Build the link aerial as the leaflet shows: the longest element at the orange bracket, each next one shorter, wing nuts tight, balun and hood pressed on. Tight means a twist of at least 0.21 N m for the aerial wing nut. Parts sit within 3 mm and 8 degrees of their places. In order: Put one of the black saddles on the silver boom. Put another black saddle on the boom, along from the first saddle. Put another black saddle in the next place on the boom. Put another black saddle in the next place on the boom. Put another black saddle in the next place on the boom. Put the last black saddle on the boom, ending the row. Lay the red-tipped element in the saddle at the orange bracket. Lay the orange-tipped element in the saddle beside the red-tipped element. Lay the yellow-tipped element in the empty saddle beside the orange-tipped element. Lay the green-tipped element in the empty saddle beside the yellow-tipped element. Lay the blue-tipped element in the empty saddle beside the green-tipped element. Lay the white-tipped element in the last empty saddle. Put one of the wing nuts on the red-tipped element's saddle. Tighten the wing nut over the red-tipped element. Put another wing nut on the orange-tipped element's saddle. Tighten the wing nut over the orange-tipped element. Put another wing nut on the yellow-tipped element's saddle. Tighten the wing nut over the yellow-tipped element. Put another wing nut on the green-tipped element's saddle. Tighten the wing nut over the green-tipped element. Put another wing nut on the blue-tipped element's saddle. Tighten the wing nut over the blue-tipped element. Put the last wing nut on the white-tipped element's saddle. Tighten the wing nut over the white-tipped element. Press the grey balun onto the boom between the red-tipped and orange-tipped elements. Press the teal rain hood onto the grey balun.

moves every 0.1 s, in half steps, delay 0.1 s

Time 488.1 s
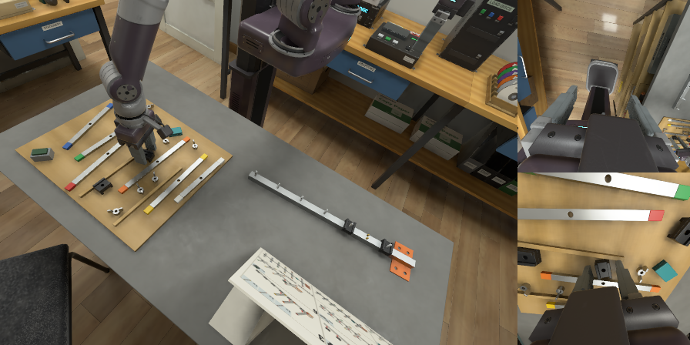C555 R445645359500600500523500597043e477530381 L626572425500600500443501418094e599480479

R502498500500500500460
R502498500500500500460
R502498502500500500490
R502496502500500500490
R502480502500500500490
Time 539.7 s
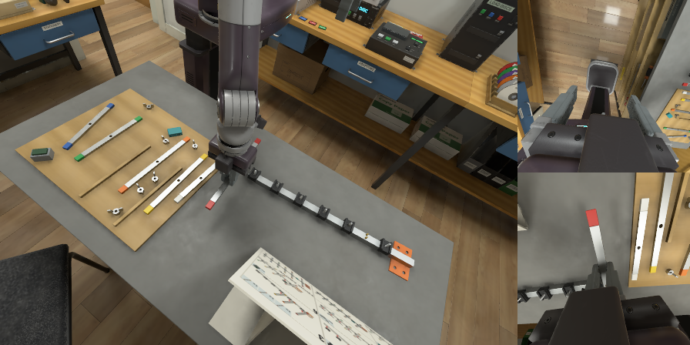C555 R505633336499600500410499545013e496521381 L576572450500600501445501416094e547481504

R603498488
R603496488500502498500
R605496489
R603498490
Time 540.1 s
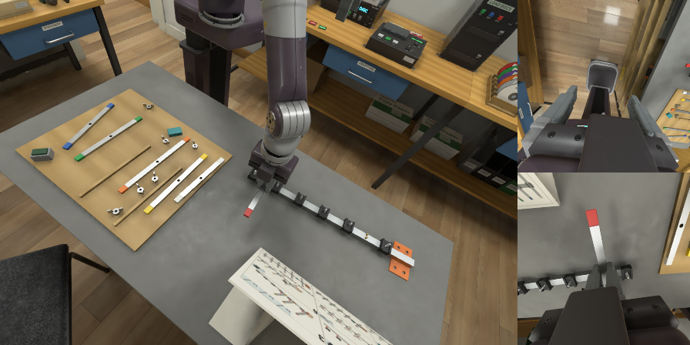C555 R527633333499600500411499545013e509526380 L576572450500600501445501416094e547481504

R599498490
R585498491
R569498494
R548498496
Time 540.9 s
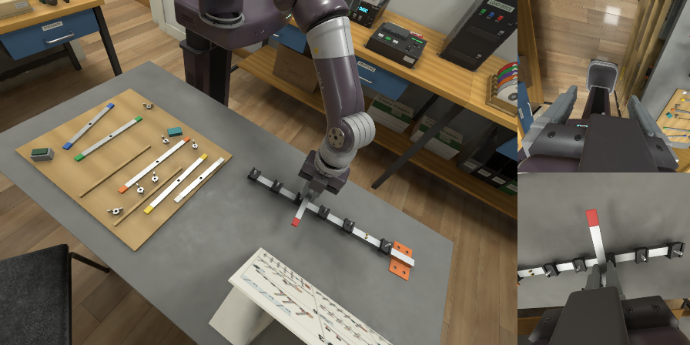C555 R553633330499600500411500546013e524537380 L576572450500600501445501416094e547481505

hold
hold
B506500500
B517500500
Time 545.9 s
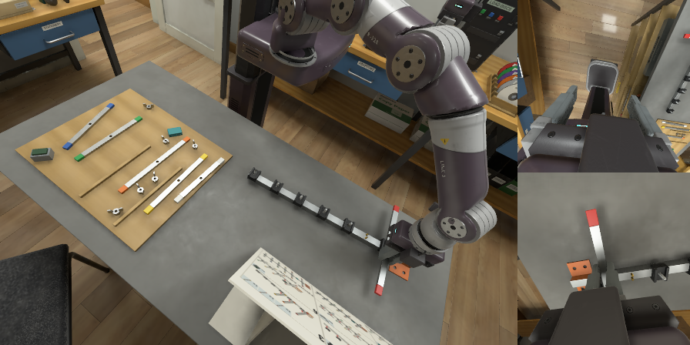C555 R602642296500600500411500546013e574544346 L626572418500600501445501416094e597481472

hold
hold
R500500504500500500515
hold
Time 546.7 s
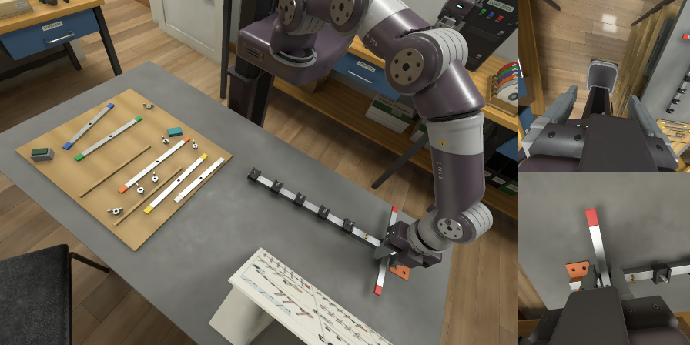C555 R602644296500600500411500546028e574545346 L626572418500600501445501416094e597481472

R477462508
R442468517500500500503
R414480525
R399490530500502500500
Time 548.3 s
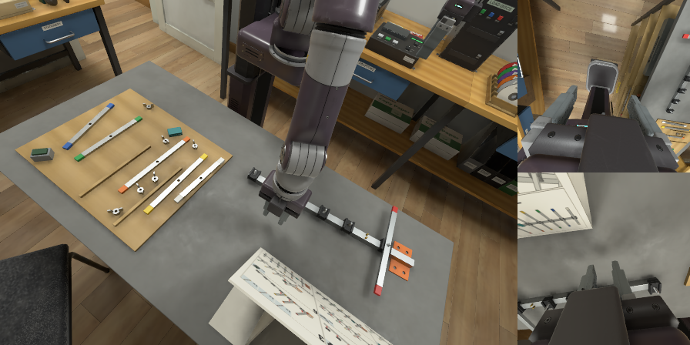C555 R529636317501600500413501550031e531518352 L626572418500600501445501416094e598481472

R393498531500502502500
R393498531500502502500
R393498531500502502500
R393498529
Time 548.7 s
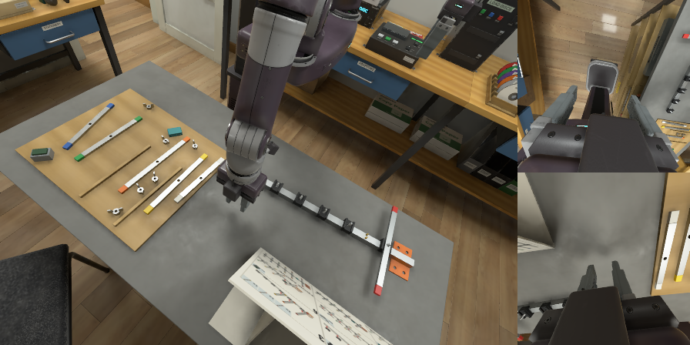C555 R506636324501600500414501551031e517517355 L626572418500600501445501416094e598481472

R393498531500502502500
R393498531
R393498531502502504500
R393498529502504504500
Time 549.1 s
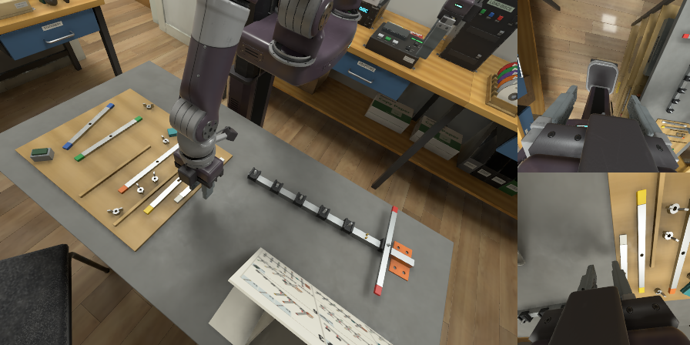C555 R483636330502600500414502552031e502518361 L626572418500600501445501416094e598481472

R395500531
R395498529500502502500
R399500530
R407502526
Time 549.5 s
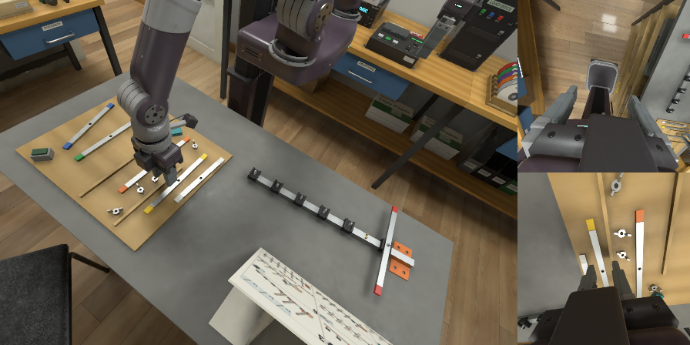C555 R461636337501600500415501553031e490522366 L626572418500600500445501416094e598481472

R426508522
R451514514
R473514508
R490508503
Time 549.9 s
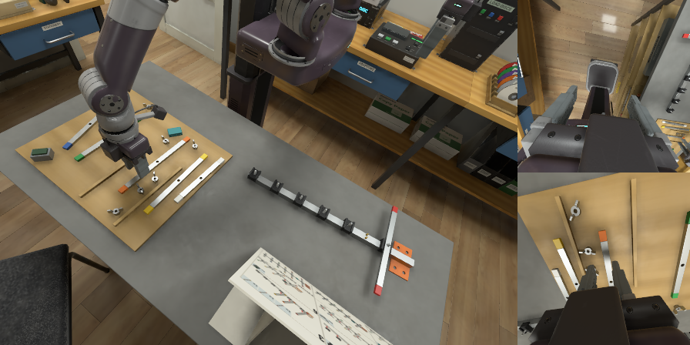C555 R445639341501600500416501554031e481528369 L626572418500600500445501416094e598481472

R498502502
hold
hold
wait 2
R502498500
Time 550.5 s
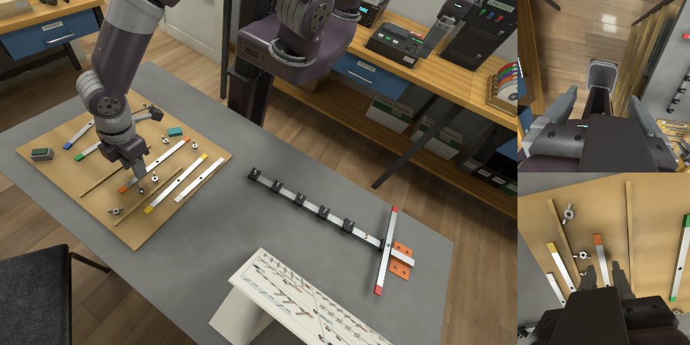C555 R443640342500600500416500554031e480530370 L626572418500600501445501416094e598481472

R504498498
hold
hold
hold
R505504508500502500500
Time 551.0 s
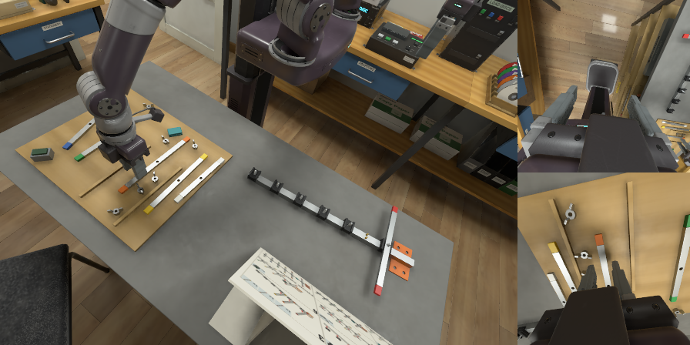C555 R444640341500600500416500554031e481530369 L626572418500600501445501416094e598481472

R511510515
R509518513
R505526506
R502524500
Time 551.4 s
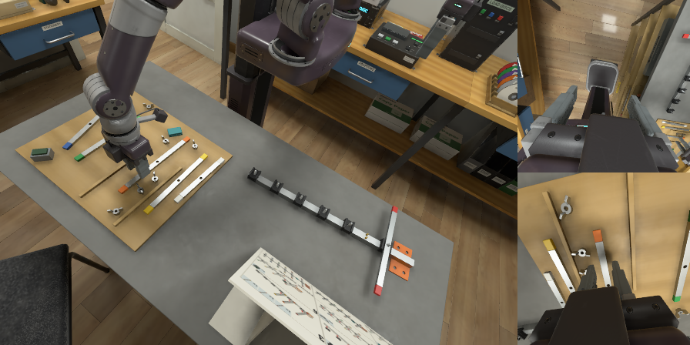C555 R445643343500600500416500554031e480531370 L626572418500600501445501416094e598481472

R500518500
R500510502
R502504502
R502500500
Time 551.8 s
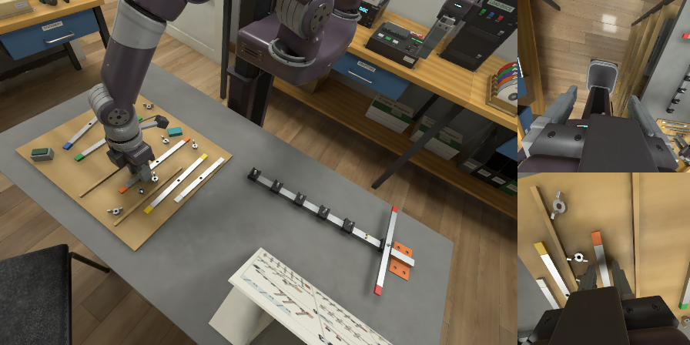C555 R445647343500600500416500554031e479534369 L626572418500600501445501416094e598481472

hold
hold
R502498502500500500469
hold
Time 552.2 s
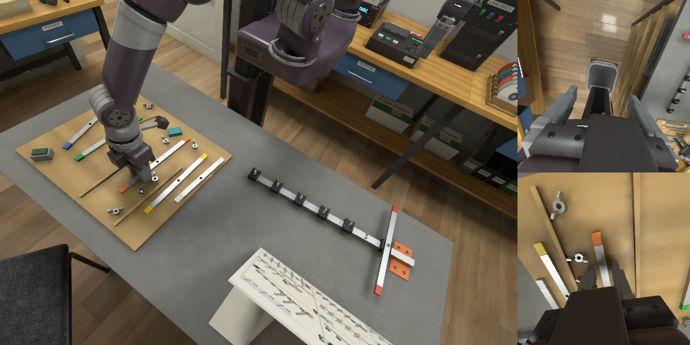C555 R445648343500600500416500554031e479535369 L626572418500600501445501416094e598481472

hold
hold
R500494500
R502478500
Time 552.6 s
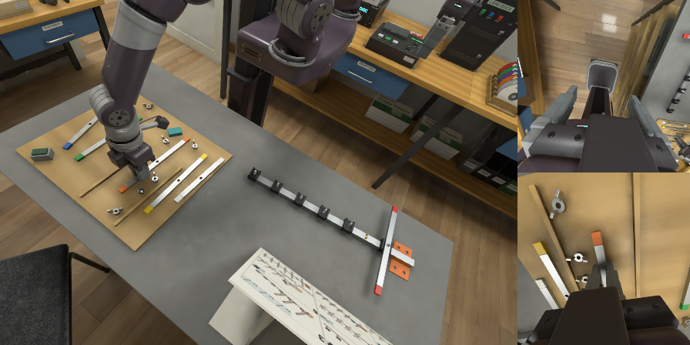C555 R445648343500600500416500554013e479535369 L626572418500600501445501416094e598481472

R506460500
R526446500
R550440496
R579456492
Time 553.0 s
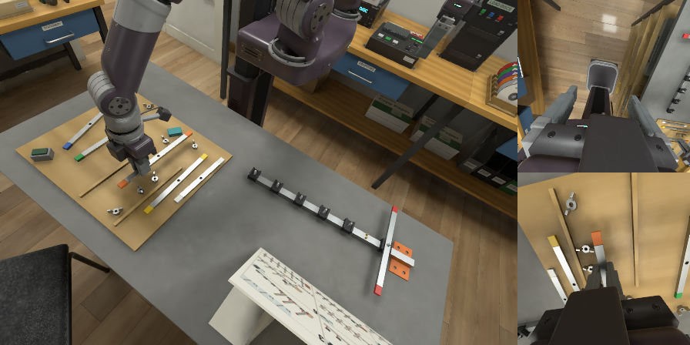C555 R448639343500600500416500554013e482528370 L626572418500600501445501416094e598481472

R601480488500498498500
R611492487
R611498487500498498500
R609500489500498498500
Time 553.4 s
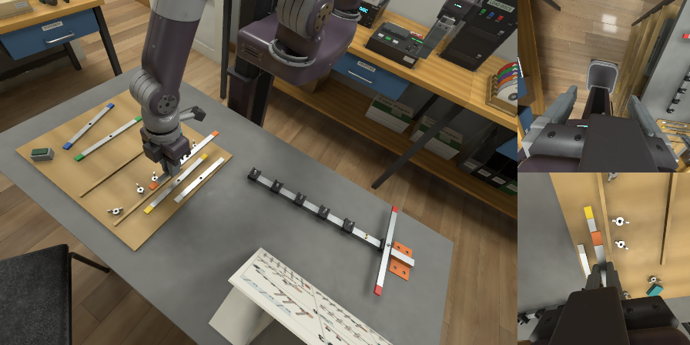C555 R470634340499600500416499554013e494518368 L626572418500600501445501416094e598481472

R611500487500496498500
R610498485
R610498483500498498500
R610500479500498498500
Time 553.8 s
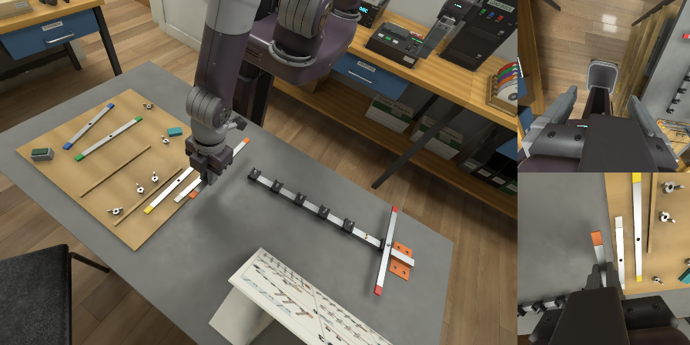C555 R493634336499600500415499552013e507514363 L626572418500600501445501416094e598481472

R610500475
R609500473500498496500
R607498471500496496500
R607498469
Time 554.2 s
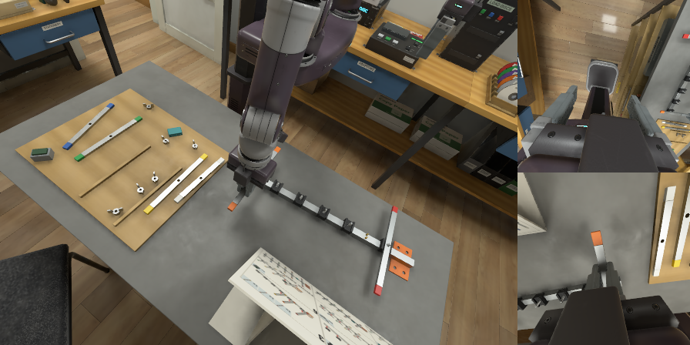C555 R516634330499600500414499551013e522513359 L626572418500600501445501416094e598481472

R605498465498498498500
R603498462498498498500
R602498460
R602498458500496496500
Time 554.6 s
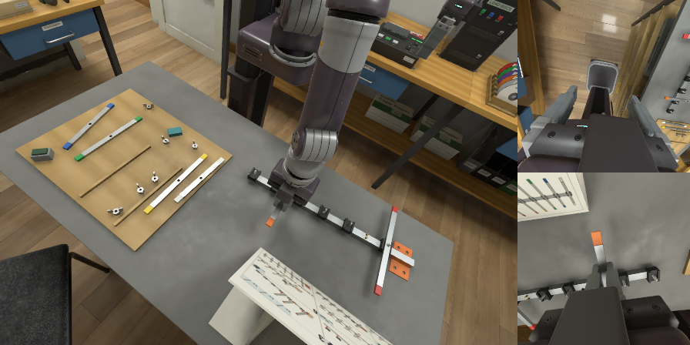C555 R538634322499600500413499549013e536514355 L626572418500600501445501416094e598481472

R602498454
R602498454
R598498456500498498500
R590500461
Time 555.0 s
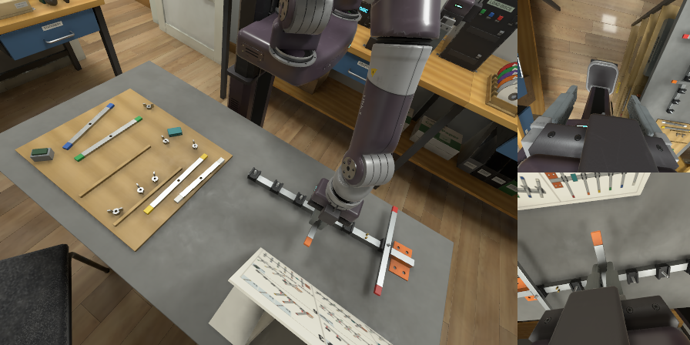C555 R560634312499600500412499548013e550519351 L626572418500600501445501416094e598481472

R579502464498498498500
R560506473
R540510483
R519510494
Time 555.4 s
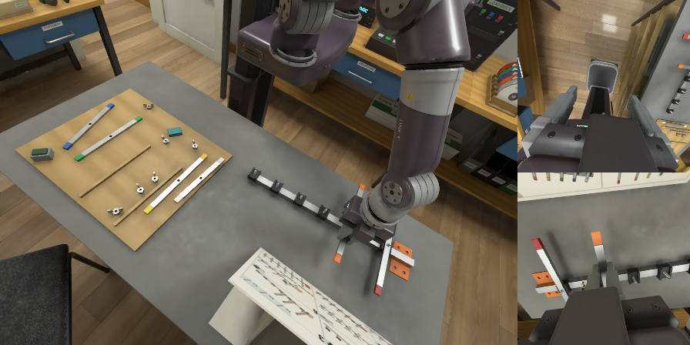C555 R574635305499600500412499547013e559525348 L626572418500600501445501416094e598481472

hold
R500500502
hold
hold
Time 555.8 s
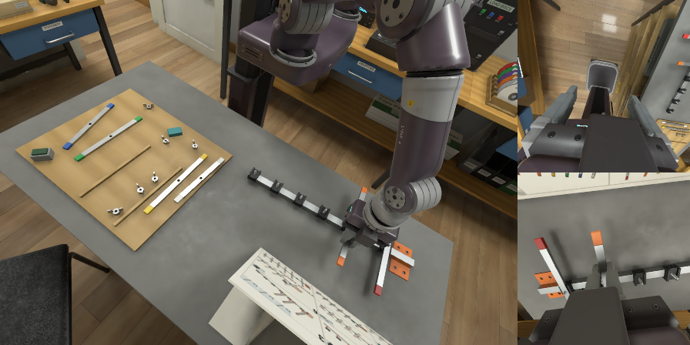C555 R576637304500600500412500547013e560527348 L626572418500600501445501416094e597481472

hold
hold
hold
R498496504
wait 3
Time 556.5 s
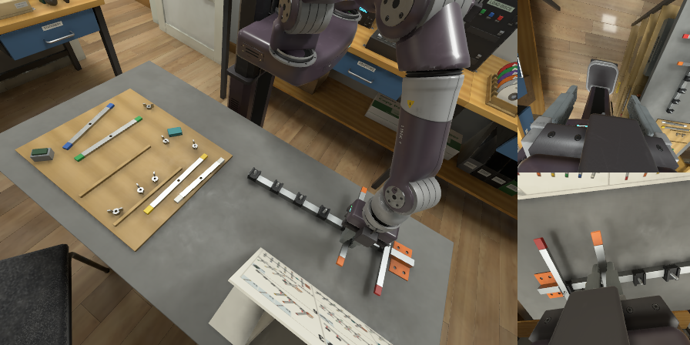C555 R576637304500600500412500547013e560527348 L626572418500600501445501416094e598481472

R500498504
R501502508
R501504508500498500500
R502506504
R500508502
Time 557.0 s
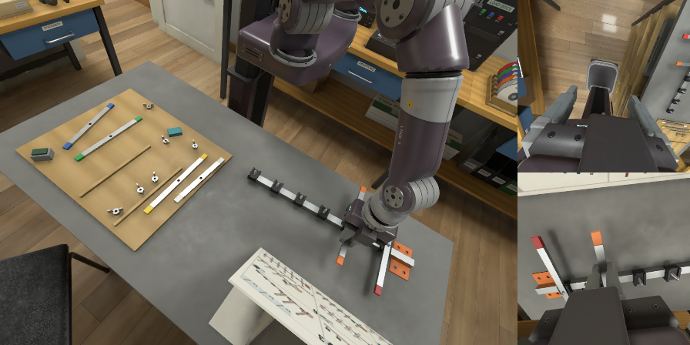C555 R576638304500600500411500546013e560527348 L626572418500600501445501416094e598481472

R500508502
R500508504
R500508504
R500508502
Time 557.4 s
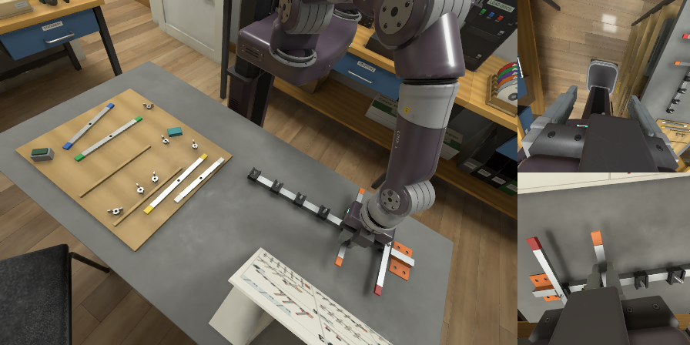C555 R576641304500600500411500546013e561529347 L626572418500600501445501416094e598481472

R498506502
R498506502
R500506504
R500504504
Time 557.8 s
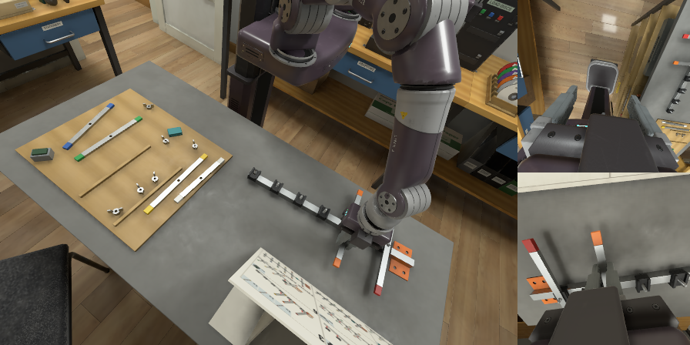C555 R576643304500600500411500546013e561531346 L626572418500600501445501416094e598481472

hold
hold
R500500504500500500515
hold
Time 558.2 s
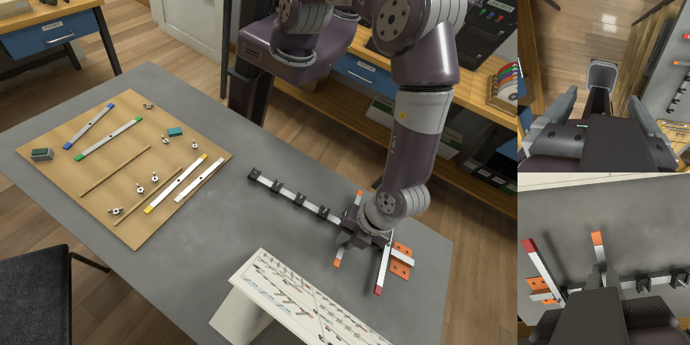C555 R576643304500600500411500546013e561531346 L626572418500600501445501416094e598481472

hold
hold
R498494502498500500495
R498480502
R494464503
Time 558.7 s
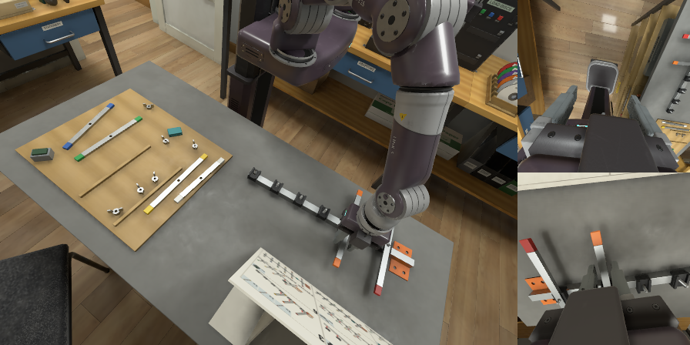C555 R576643305500600500411500546028e561531346 L626572418500600501445501416094e598481472

R463466513
R428474522
R406484524500502500500
R397494528
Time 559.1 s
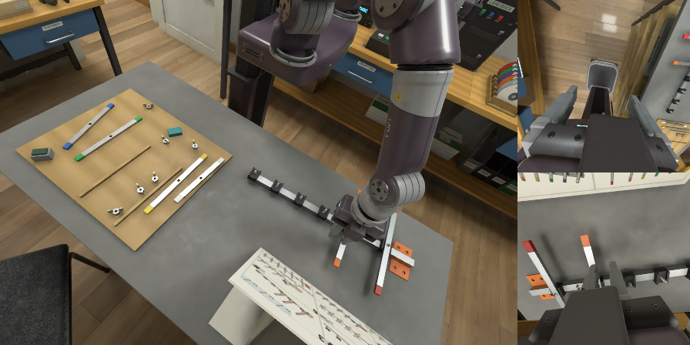C555 R571638306500600500411501546023e556524349 L627572418500600501445501416094e598481472

R395498527502502502500
R395498527
R397498530500502502500
R395498529
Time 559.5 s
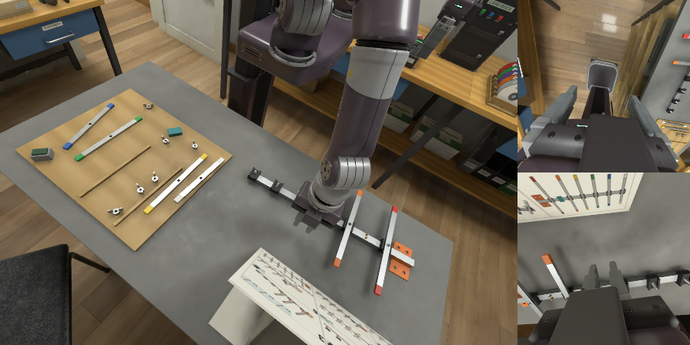C555 R546636312501600500412501547023e542519350 L626572418500600501445501416094e598481472

R393500531500502502500
R393498529
R395498529500502502500
R395498529
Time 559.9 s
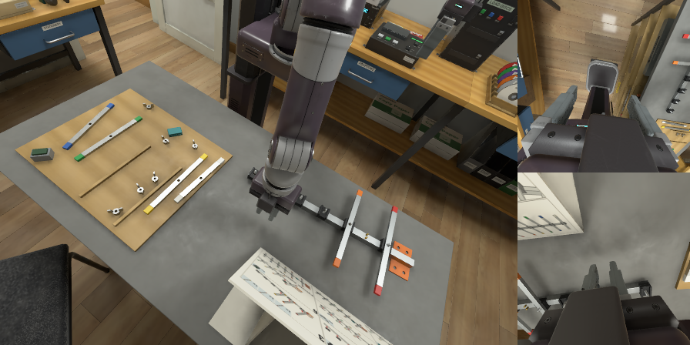C555 R524636319501600499412501548023e528517352 L626572418500600501445501416094e598481472

R395498529502502502500
R393498529
R393500529500502502500
R395498529500504502500
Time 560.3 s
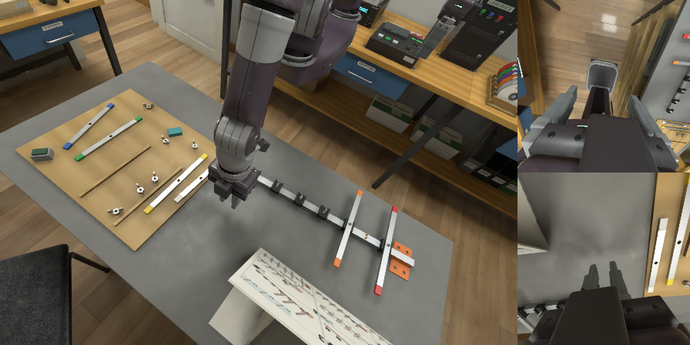C555 R501636325501600500413501549023e514517356 L626572418500600501445501416094e598481472

R395498527
R397500528
R406502526
R418504523500502504500
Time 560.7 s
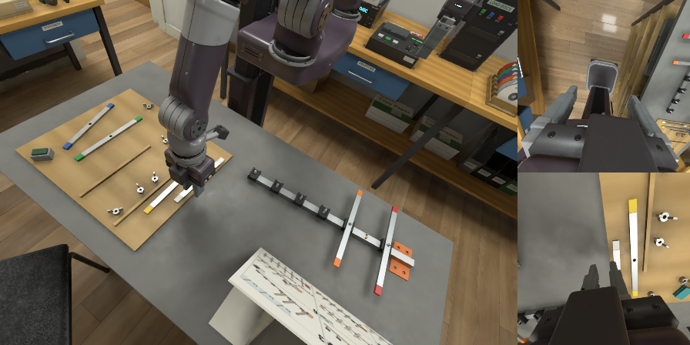C555 R479636330501600500414501551023e500519361 L626572418500600500445501416094e598481472

R442510517
R463516511
R482514504
hold
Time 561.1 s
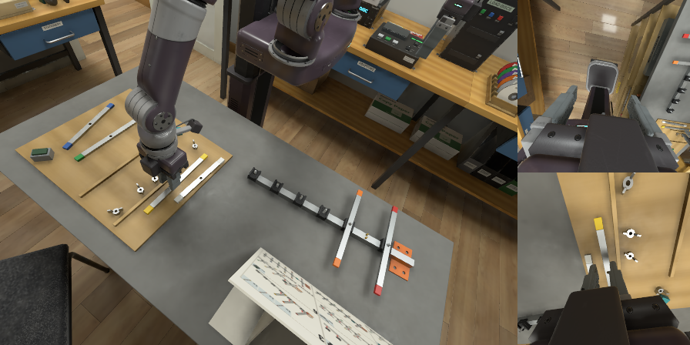C555 R466639334500600500414501551023e492523364 L626572418500600500445501416094e598481472

R500500500
hold
R500498502500500500500
hold
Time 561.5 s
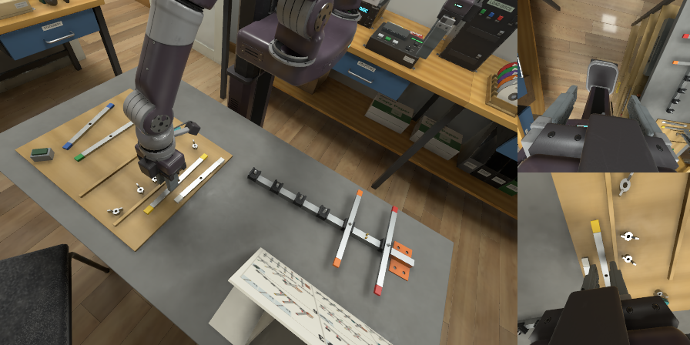C555 R465640334500600500414500551023e492524363 L626572418500600501445501416094e598481472

R502502500
R502516500
R500530500
R500530500
